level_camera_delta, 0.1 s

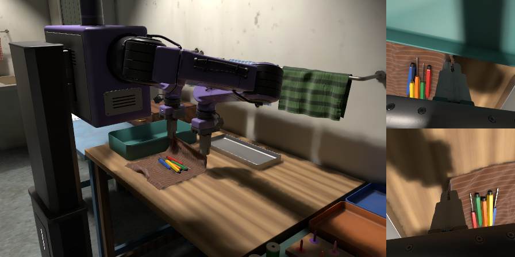R 38 459 1111, -3 100 -2, -79 -4 -61, 2. L -92 456 1281, -5 100 -4, 79 7 61, 3. Base. Camera 536, 0 32 95, 100 1 0

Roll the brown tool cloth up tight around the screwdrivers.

R487494488503500496502 L485496488505500494501 B500500500
